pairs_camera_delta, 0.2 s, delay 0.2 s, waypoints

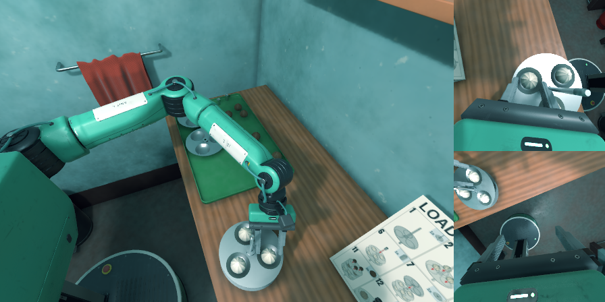R -45 297 280, 4 67 74, 16 73 -66, 110. L 111 258 586, 0 96 28, -100 -2 6, 47. Base. Camera 706, -4 -67 -74

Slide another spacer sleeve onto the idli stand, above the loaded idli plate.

R: position x=+0 y=-1 z=+1 rotation rx=-0.1 ry=+0.0 rz=-0.1 | L: position x=-11 y=-117 z=+65 rotation rx=-0.8 ry=-9.5 rz=-11.0 grip=-8 | base forward=+0 left=+0 turn_left=+0.0
